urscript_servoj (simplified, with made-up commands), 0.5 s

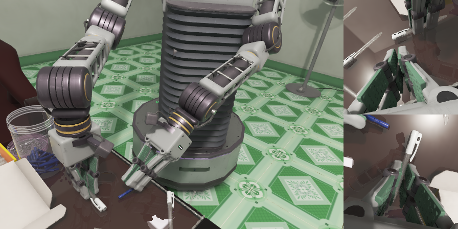R joints 41 17 -15 53 24 -91 138, 698 -345 23, 2 4 -100, 69 -73 -1, 8. L joints 41 -12 -49 45 38 -31 159, 693 -236 34, 48 -62 -62, -80 -60 -3, 5. Torso joints 122. Camera 1089 -210 440, -86 9 -51, 6 100 7
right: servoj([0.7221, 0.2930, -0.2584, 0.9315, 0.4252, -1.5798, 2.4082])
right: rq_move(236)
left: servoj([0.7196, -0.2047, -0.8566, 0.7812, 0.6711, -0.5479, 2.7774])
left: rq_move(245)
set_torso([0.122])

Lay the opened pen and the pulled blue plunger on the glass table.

right: servoj([0.7167, 0.2932, -0.2579, 0.9340, 0.4238, -1.5745, 2.4080])
right: rq_move(254)
left: servoj([0.7221, -0.2094, -0.8558, 0.7663, 0.6788, -0.5414, 2.7654])
left: rq_move(255)
